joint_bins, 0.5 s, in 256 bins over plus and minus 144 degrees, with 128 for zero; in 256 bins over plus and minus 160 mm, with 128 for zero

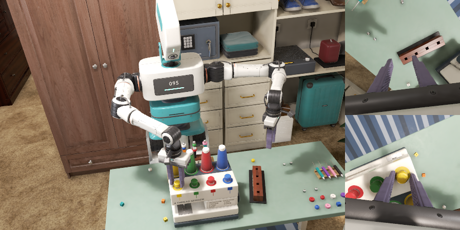R joints 98 7 -104 55 -76 84 -103, 578 -57 227, 0 0 -100, -51 -86 0, 38. L joints 88 80 -86 107 -90 92 -99, 400 428 232, 0 0 -100, 82 -58 0, 50. Torso joints 394. Base. Camera 1663 -105 1270, -84 5 -54, 11 99 -9

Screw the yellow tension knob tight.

128 128 128 128 128 128 146 39 128 128 128 128 128 128 128 99 128 128 128 128
